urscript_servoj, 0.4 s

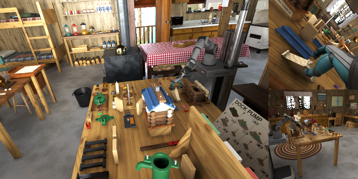R joints -36 55 10 69 -54 38 77, 546 354 893, -1 0 -100, 100 1 -1, 46, tips 12 10 104, 18 68 105, 4 69 105. Torso joints 582. Base. Camera 997 1444 1545, -7 -87 -49, -99 11 -6
servoj([-0.6258, 0.9668, 0.1669, 1.1972, -0.9349, 0.6650, 1.3499])
rq_move(110)
set_thumb([0.012, 0.010, 0.104])
set_index([0.018, 0.068, 0.105])
set_middle([0.004, 0.069, 0.105])
set_torso([0.582])
set_base([0.000, 0.000, 0.0000])

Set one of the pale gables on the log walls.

servoj([-0.6494, 1.0291, 0.1328, 1.1821, -0.9586, 0.6239, 1.4008])
set_thumb([0.013, 0.010, 0.104])
set_index([0.018, 0.067, 0.105])
set_middle([0.004, 0.068, 0.105])
